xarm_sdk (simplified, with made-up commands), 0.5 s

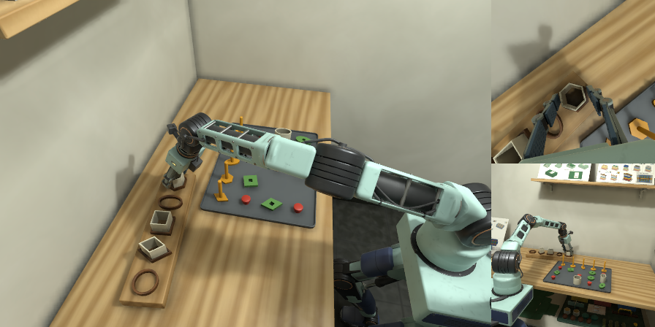R 795 -123 896, 41 -17 -89, -39 -92 0, 64. Base. Camera 454 461 1606, 13 -69 -71, -98 -20 1
arm.set_servo_cartesian([795.2, -123.3, 895.6, -179.9, -26.5, -23.3])
arm.set_gripper_position(396)
base.move(0.0, 0.0, 0.0)

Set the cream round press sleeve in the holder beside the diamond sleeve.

arm.set_servo_cartesian([774.1, -120.1, 919.2, -180.0, -26.4, -23.2])
base.move(-0.1, -0.1, 0.0)
